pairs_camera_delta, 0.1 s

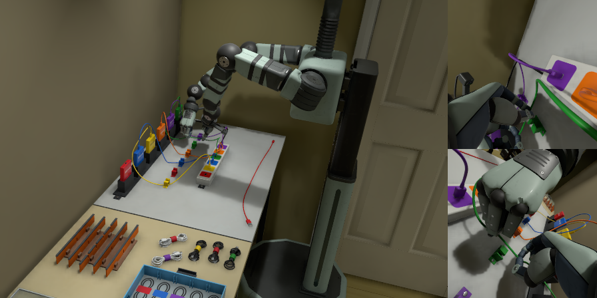R -154 -50 2019, -9 88 46, -25 43 -87, 0, tips 15 33 91, 16 44 92, 6 38 53, -9 36 47. L -85 -49 2005, -41 76 50, -25 43 -87, 0, tips 13 -32 105, 14 -44 106, 5 -38 53, -8 -36 47. Base. Camera 945, 10 -88 -46

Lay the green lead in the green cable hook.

R: position x=+0 y=+0 z=+0 rotation rx=+0.0 ry=+0.0 rz=+0.1 thumb thumb_x=+1 thumb_y=+8 thumb_z=-4 index index_x=+1 index_y=-7 index_z=-4 middle middle_x=+0 middle_y=+0 middle_z=+0 ring ring_x=+0 ring_y=+0 ring_z=+0 | L: position x=+1 y=+1 z=+1 grip=+1 thumb thumb_x=+1 thumb_y=-16 thumb_z=-6 index index_x=+3 index_y=+15 index_z=-6 middle middle_x=+0 middle_y=+0 middle_z=+0 ring ring_x=+0 ring_y=+0 ring_z=+0 | base forward=+0 left=+0 turn_left=+0.0
